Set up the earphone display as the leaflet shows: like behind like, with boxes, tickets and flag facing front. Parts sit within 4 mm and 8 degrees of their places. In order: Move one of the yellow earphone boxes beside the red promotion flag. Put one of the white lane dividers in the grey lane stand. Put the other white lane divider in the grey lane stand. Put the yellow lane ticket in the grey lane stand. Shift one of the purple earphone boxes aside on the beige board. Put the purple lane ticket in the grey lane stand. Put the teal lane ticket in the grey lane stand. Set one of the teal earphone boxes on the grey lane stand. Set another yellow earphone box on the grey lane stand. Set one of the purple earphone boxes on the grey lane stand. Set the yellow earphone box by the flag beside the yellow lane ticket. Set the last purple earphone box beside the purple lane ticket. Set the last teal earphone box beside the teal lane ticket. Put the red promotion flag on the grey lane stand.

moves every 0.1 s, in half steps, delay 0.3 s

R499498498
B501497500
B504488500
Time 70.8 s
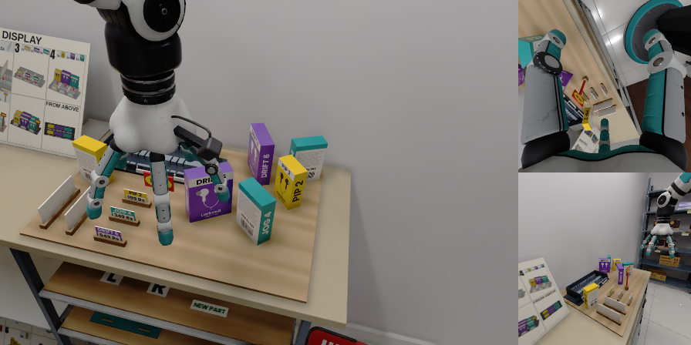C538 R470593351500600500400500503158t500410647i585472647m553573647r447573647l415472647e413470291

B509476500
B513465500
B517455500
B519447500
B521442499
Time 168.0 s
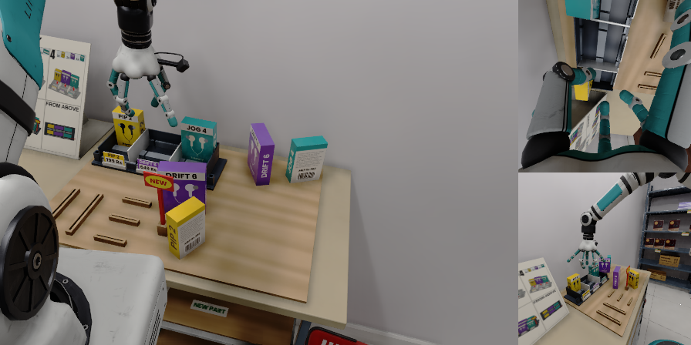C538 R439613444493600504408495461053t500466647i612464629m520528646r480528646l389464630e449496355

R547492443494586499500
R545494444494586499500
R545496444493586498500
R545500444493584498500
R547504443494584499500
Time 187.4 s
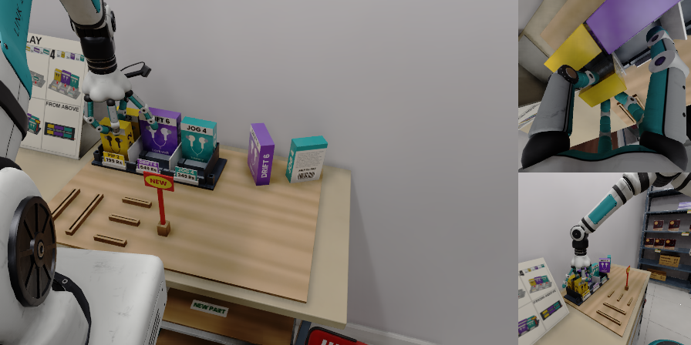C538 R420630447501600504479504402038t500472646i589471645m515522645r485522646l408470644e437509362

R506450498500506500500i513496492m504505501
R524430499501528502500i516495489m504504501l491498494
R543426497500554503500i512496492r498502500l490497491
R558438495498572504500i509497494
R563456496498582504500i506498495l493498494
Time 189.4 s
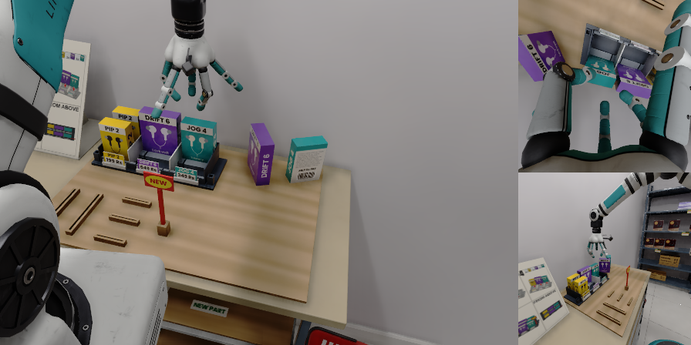C538 R471607446500600502446498584053t500465647i611464631m520528646r480528646l389464631e461496355

R566506496501586502500
R566508496500586503500
R565510495498586501500
R563514496500584500500
R563516496500584500500
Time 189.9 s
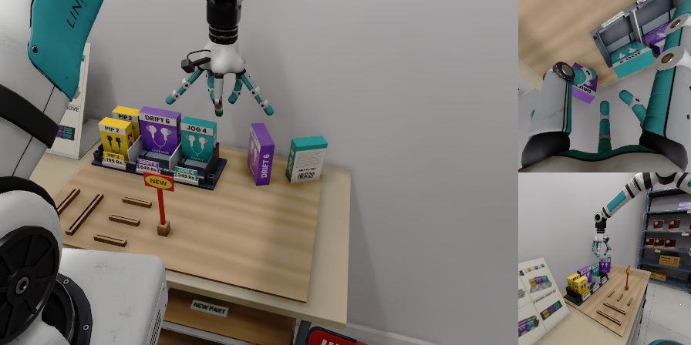C538 R488608445500600501523499597053t500465647i611464631m520528646r480528646l387463629e469499355

R562522494500584500500
R559526494500578500500
R548532496500562500500
R532532498500542500500
R516524498500522500500
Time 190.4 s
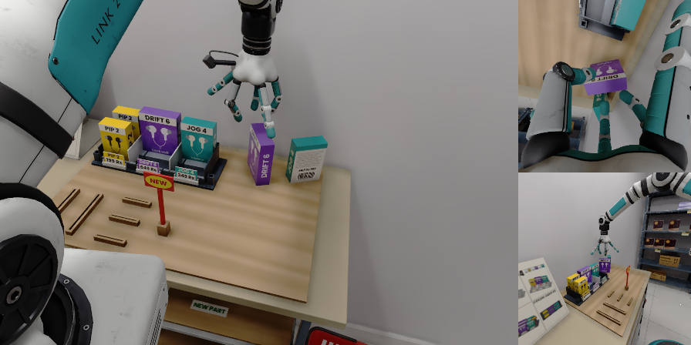C538 R505614444500600501585500552053t500465647i611464631m520528646r480528646l387463629e477505357

R503514498
R499504498
hold
hold
hold
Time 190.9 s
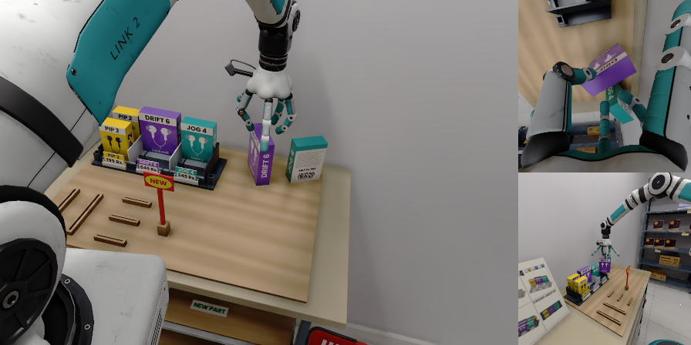C538 R511620444500600500596500527053t500465647i611464631m520528646r480528646l387463629e480510359

hold
R503520498500502500500
R505540496t500502500m500499500r500499500
R503540498500502500500t500505500m498497500r502496500
R502522499t500505500
R500508497t500505500m497497500r503496500
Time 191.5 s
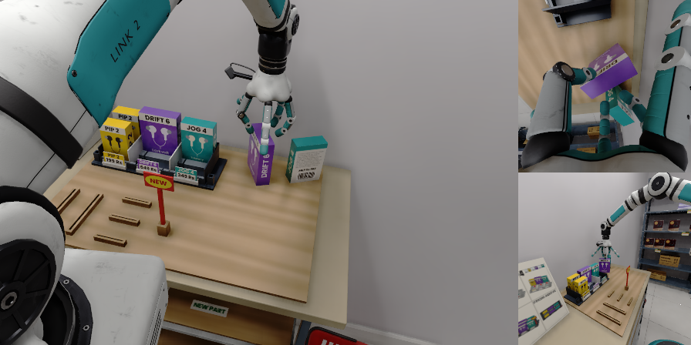C538 R512625444500600500596500527052t500466647i611464631m520528646r480528646l387463629e481512360

Rt500505500m497497500r503496500
Rt500505500m497497500r503496500
Rt500506500m498496500r503496500
Rt500500499m498496500r500500499
Rt500508496i501500499m497495498r504495497l501500501
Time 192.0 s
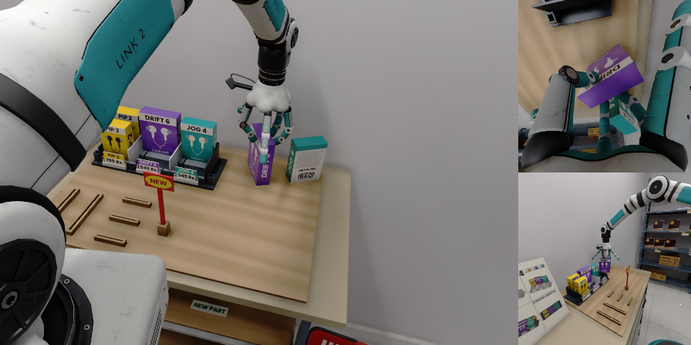C538 R512628444500600500597500526040t500473647i611464631m517523646r483523647l387463629e481514361

Rt500521488i499500501m490486491r510485491l503501503
Rt500532480i496501504m485479485r516477485l506502505
R500494497t500533478i494502505m484476483r516475483l507503507
R500476497i493502506m487476484r514476484l506502505
R500452497i494502505m490477486r511475485l506502505
R493422498500496500500i494502505m490477486l506502505
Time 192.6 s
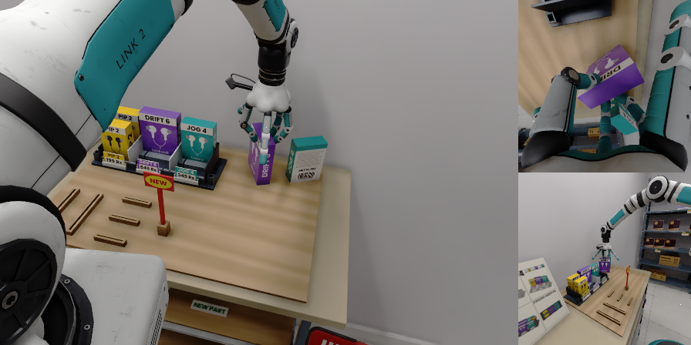C538 R512628444500600500597500526032t500476646i608465634m511521645r489521645l392465634e481514361

R485398497500492500500i496501503m491476486r510475485l506502504
R465386497500484500500
R442388497500476500500
R419402498500464500500m491476486r509475485l504501502
R404416497500456500500m492476486r508475485l505502503
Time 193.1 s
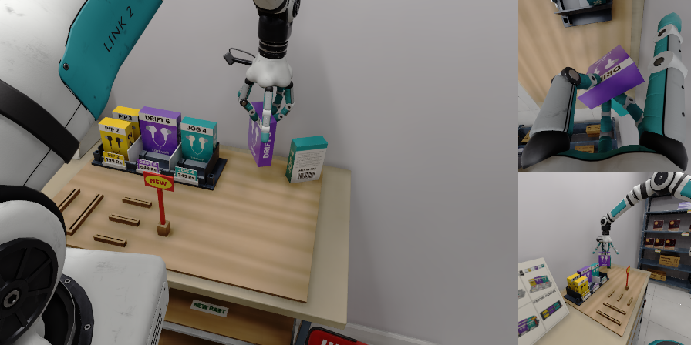C538 R508607444500600501595500532031t500476646i600467640m511521644r489521645l401468640e477502355

R391436497500450500500
R382452496498446501500r508474485l505502502
R377470495498442501500
R375482497500442500500
R375498497500442500500t500532478m494476486r507474485l503501501
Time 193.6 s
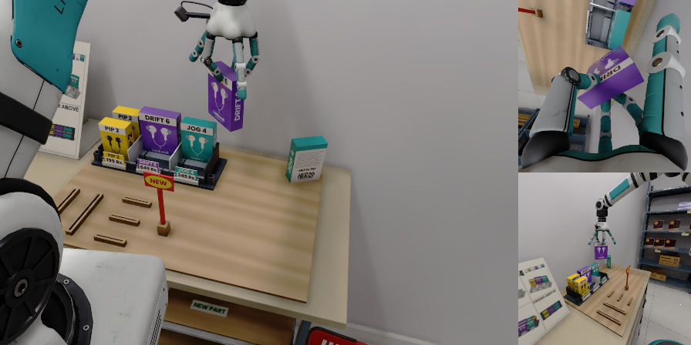C538 R482587444500600501573499568031t500476646i600467640m511520644r488520645l407470643e464489348

R381514497500444500500
R402528496500454500500
R428536496500466500500
R459534497498480501500m495476487r506475486
R483528498500490503500
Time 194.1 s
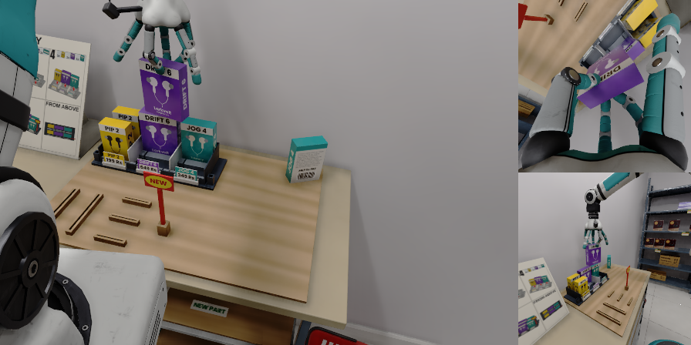C538 R450588443501600501530499595030t500476646i600467640m511520644r488519645l411471645e451488348

R498518497
R502510496
Rm496476487r505474486
hold
hold
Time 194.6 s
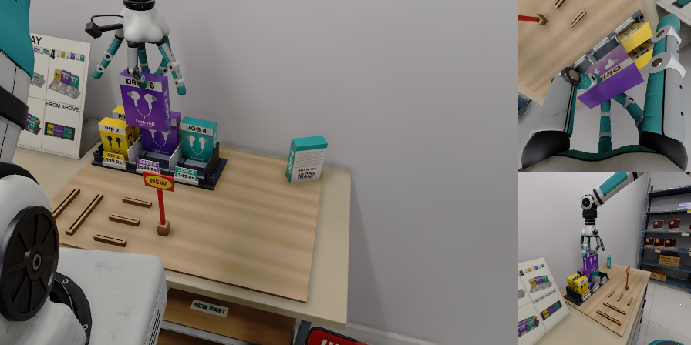C538 R444595443500600500521500598030t500476646i600467640m512520644r488519645l411471645e449490350

hold
Rm497476488r504474487
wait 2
R503504500496500501500m498476488r503474487
R506516501493500501500
R507534502
R504550499
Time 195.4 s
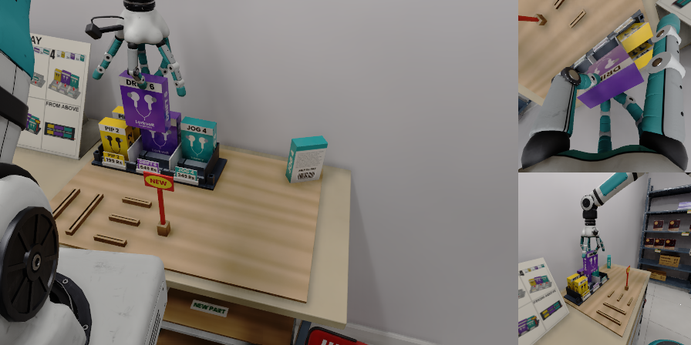C538 R444596443500600500521500598030t500476646i600467640m512519644r488519645l411471645e449491351

R503560498m499476488r502474486
R502568496
R502568496
R502566496
R503556498m499476488r501474487
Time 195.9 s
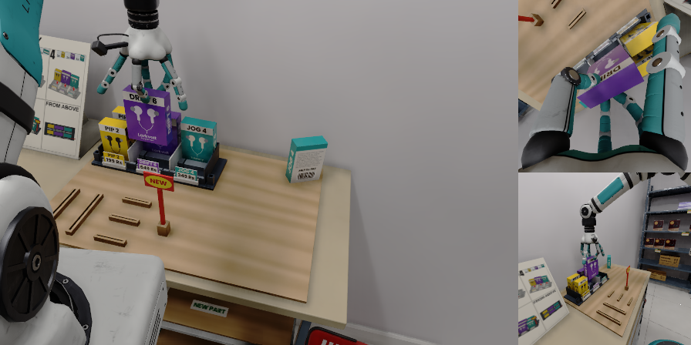C538 R444608444500600497521503598030t500476646i600467640m512519644r488519645l411471645e449498356

R503546498
R502532499
R500522497t500532477m500476488r500474487
R502508499
hold
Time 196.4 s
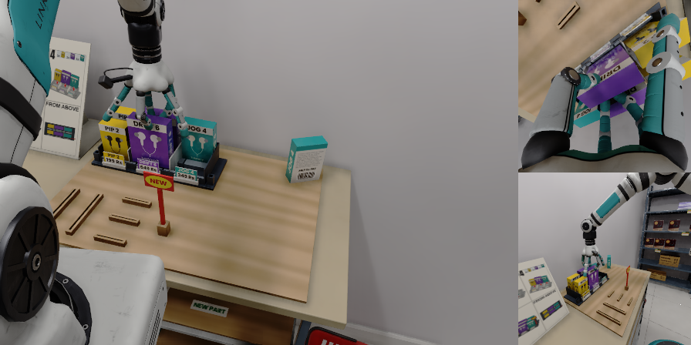C538 R444624444500600497521503598030t500476646i600467640m512519644r488519645l411471645e449505361

hold
Rt500525485m498483492r503481491
Rt500509496m500494498r501494498
Rt500499500m501500500r499500500
Rm501500500r499500500
Rt500500499m501501500r499500500
Rt500501499r499501500
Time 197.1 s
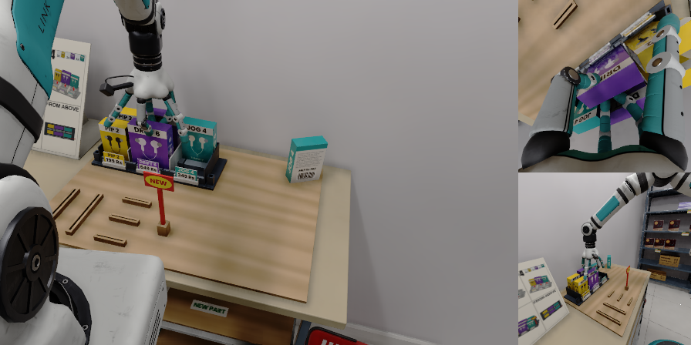C538 R444626444500600497521503598032t500474646i600467640m512519644r488519645l411471645e449505362

Rt500499499i502500499m503503500r497503500l497499499
Rt500498499m503503500r497503500
Rm503503500r497502500
Rt500499500m501501500r499501500
R502494496t500499500i501499499m501501500r499501500
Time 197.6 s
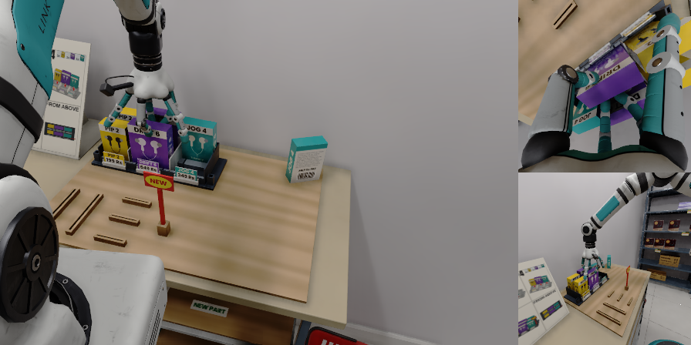C538 R444627444500600497521503598038t500472646i601467640m514522644r485522645l409471644e449505362

R502476496
R508454494
R532448482500496500500t500499501i505498496m501501501l493498496
R561454467500490503500i505499496m502501502r498502501l487496492
R593466460501486504500t500499501i510497492m502502502l485495490
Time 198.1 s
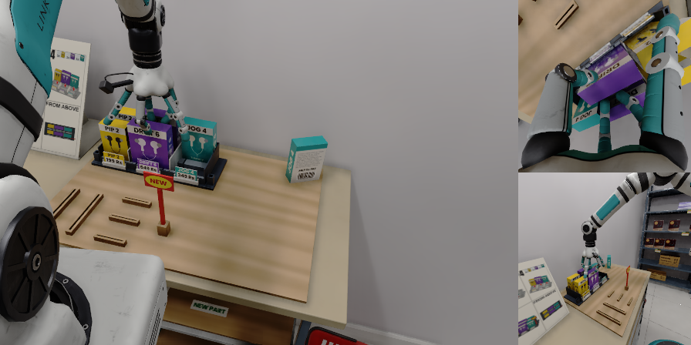C538 R445622443500600497521503598042t500470645i600467640m516524644r484523645l408470644e449503360

R615476458499482506500i508498493m502501501l487495490
R624486463498482504500t500499500l491497493
R626492472498482504500l494498495
R628498481501480504500
R629500490501480504500i505498496
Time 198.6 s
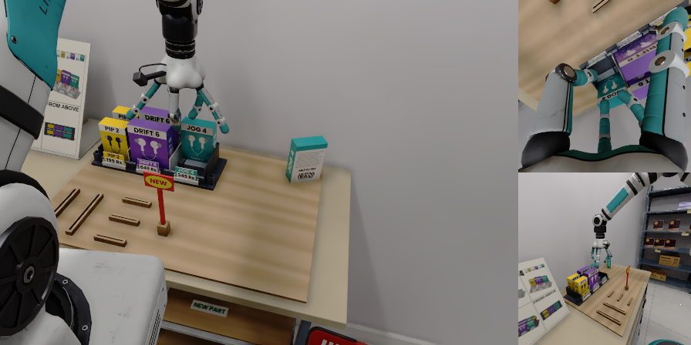C538 R469614434497600497507503600046t500469647i605466636m518525646r482525646l391465632e461493352

R630504500501480504500l499500499
R629508508501480504500
R628510516501480504500i504499497
R624512525501482504500i504499496
R610514530502484503500m500501500
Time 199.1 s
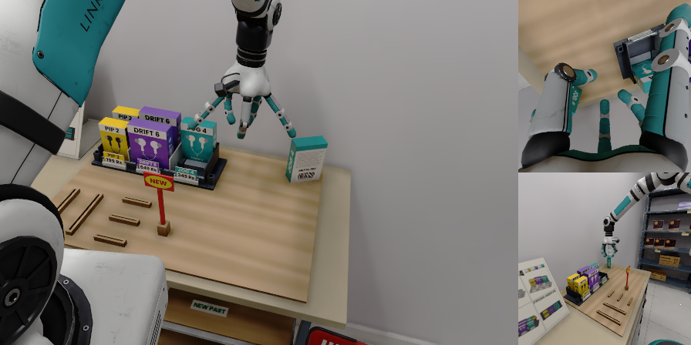C538 R507615433491600496486502599047t500468646i609464633m518525646r482525646l388464629e478499353

R597514536501486502500i503499497
R578514535501488502500
R562518530503490500500
R539516520503494500500
R515512509
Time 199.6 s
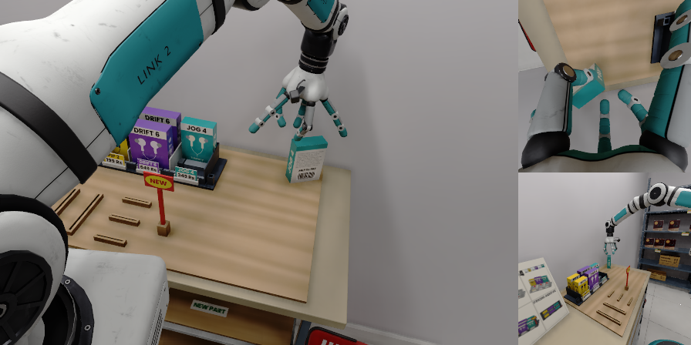C538 R532619441488599495474501596047t500468646i612463629m518526646r482525646l388464629e493523359

R500506500
hold
hold
R499498498
hold
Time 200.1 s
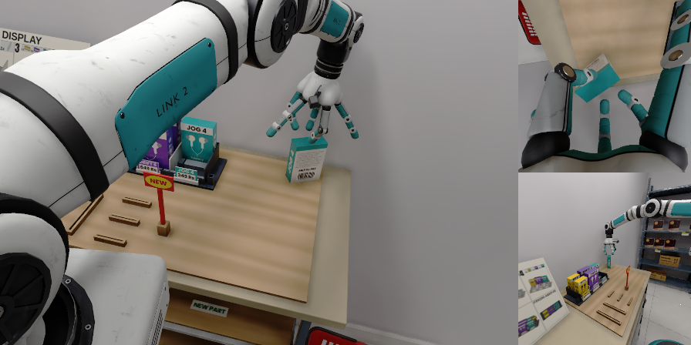C538 R537622444488599496471500596047t500468646i613463629m518526646r482525646l388464629e496533361

hold
R499508498500498500500
R497522500
R496532498500498500500
R498532497
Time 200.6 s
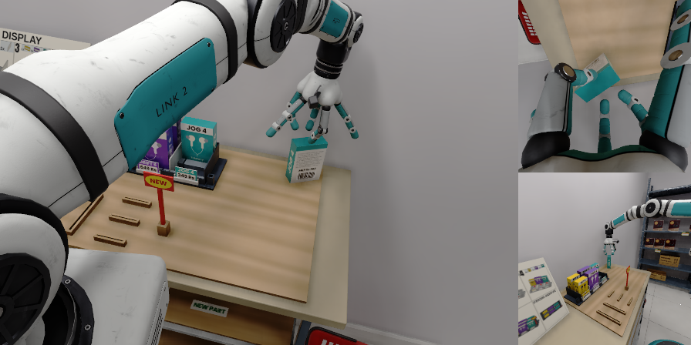C538 R537623444488599496471500596047t500468646i613463629m518526646r482525646l388464629e496534361

R500524497t500503500m498497500r501498500
R499512498t500504500m498496500r502497500
R499504498t500504500m498496500
Rt500504500m497496500r502497500
Rt500504500m497496500r502497500
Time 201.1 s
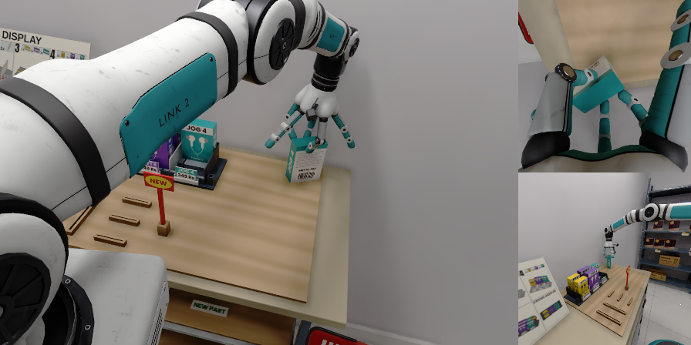C538 R537630445488599496470500595043t500470646i613463629m517524646r483524646l388464629e496540362

Rt500499500m499498500r502497500
Rt500507497i499500501m497495497r503496498l500500501
Rt500520489i495502504m490486491r510487492l504501503
Rt500532480i494502505m484478484r515479485l506502505
Rt500532479i494502505m484476483r515477484l506502505
Ri494502505m487476485r512477485l506502505
